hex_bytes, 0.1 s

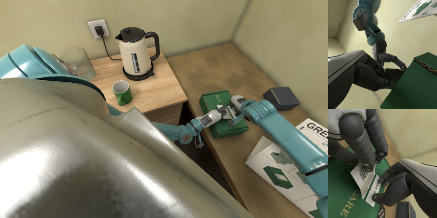R 354 565 323, 31 95 6, -10 -3 99, 30, tips 14 24 124, 21 68 125, 4 70 125. L 281 546 305, 73 38 57, -42 90 -8, 0, tips 15 -40 124, 20 -53 125, 4 -53 125. Base. Head 45 60. Camera 658, 0 86 51, 100 0 0

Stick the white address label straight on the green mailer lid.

800800800800800800B0A80080080080E8088018008008008027FA7FE800800800F318028258008007DA8008007DC801800800800800800
